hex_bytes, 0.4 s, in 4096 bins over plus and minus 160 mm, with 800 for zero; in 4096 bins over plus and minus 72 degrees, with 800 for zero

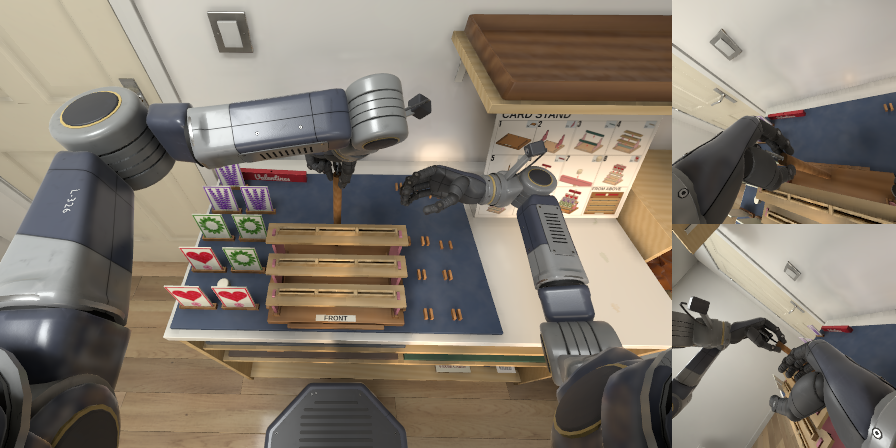R 154 410 346, -78 0 -63, -63 1 78, 36, tips 15 21 125, 21 73 126, 4 72 126, -13 73 121, -27 74 109. L 3 404 399, 1 100 0, 51 -1 -86, 13, tips 15 -32 125, 24 -58 126, 6 -60 126, -10 -40 66, -21 -39 59. Base. Head 0 54. Camera 683, 0 82 58, 100 0 0

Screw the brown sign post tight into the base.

8027FD802800800800A048008008008008008008008008008008008008008008008017FF7F28007FEB00FFF8266B47937E78617CE7F586D7B38027FB7D580A8017E1800800800800800
